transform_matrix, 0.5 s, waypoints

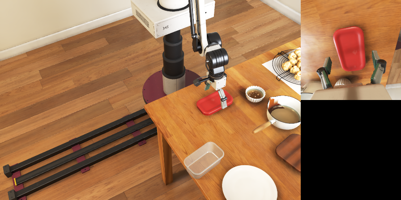R 604 -120 44, 0 6 -100, -100 1 0, 119. Camera 1359 -767 1107, -63 26 -73, 46 88 -8
matrix: -0.006 -1.000 0.001 0.604 -0.998 0.006 0.059 -0.120 -0.059 -0.001 -0.998 0.044; gripper: 0.119

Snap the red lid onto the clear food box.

matrix: -0.005 -1.000 -0.001 0.603 -0.998 0.005 0.059 -0.120 -0.059 0.001 -0.998 0.014; gripper: 0.084
